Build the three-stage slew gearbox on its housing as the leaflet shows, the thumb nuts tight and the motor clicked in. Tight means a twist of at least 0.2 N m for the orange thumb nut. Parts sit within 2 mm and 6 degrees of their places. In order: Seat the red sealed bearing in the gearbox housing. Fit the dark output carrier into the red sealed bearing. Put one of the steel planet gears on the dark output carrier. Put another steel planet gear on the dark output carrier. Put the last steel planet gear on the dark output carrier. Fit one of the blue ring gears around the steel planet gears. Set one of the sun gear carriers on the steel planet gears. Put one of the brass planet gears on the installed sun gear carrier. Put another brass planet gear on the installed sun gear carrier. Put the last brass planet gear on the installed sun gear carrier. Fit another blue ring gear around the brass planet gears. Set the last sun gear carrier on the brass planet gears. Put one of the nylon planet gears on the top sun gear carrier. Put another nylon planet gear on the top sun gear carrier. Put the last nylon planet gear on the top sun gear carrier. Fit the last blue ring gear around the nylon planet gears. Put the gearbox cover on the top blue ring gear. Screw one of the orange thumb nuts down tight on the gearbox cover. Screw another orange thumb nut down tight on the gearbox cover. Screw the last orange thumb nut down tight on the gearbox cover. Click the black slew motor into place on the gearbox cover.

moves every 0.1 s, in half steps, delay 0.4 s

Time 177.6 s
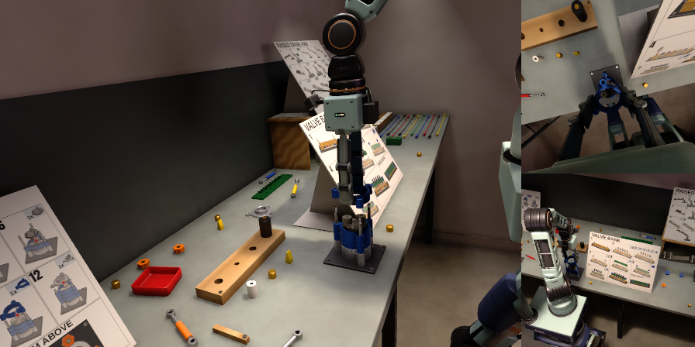C518 R536565409501600499552500585058e589430388

R500500500
hold
hold
R500506500
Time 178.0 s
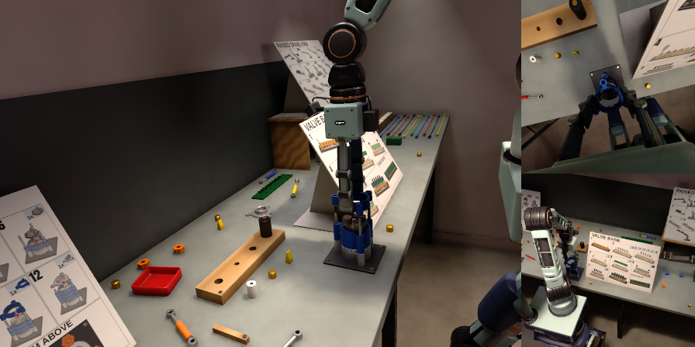C518 R536567409501600499552501585058e587430388

R501514502
R501526502
R500532500501500502500
R500532500
R500528500
R500524500
R500520500
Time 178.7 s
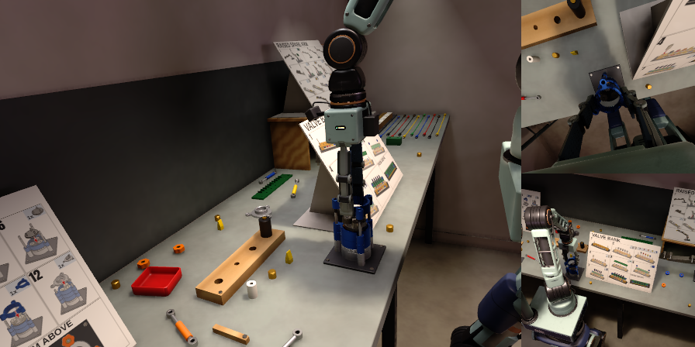C518 R536571409501600499552501585058e584431388

R503512501
R500504500
R500502500
hold
